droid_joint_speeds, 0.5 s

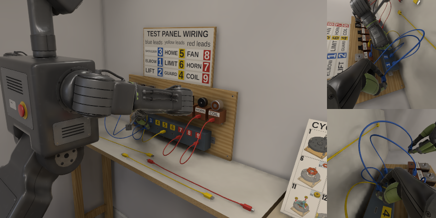R joints 78 5 -103 80 30 -33 7, 552 156 70, 69 1 -72, 1 100 3, 4, tips 15 33 124, 16 60 125, 7 44 64, -10 43 56, -22 42 51. L joints 113 81 -124 119 65 -25 -31, 503 329 172, 65 27 -71, -37 93 1, 4, tips 15 -33 124, 16 -59 126, 7 -45 63, -11 -43 56, -22 -42 51. Torso joints 411. Base. Camera -296 -762 509, 70 66 -27, 69 -73 1

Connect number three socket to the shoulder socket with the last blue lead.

[0.01, -0.03, -0.02, -0.09, 0.06, 0.06, -0.04, 1.00, 0.000, 0.000, 0.000, 0.000, 0.000, 0.000, 0.000, 0.000, 0.000, 0.000, 0.000, 0.000, 0.000, 0.000, 0.000, 0.00, 0.00, 0.00, 0.00, 0.00, 0.00, 0.00, 1.00, 0.000, 0.000, 0.000, 0.000, 0.000, 0.000, 0.000, 0.000, 0.000, 0.000, 0.000, 0.000, 0.000, 0.000, 0.000, 0.000, 0.000, 0.000, 0.000]
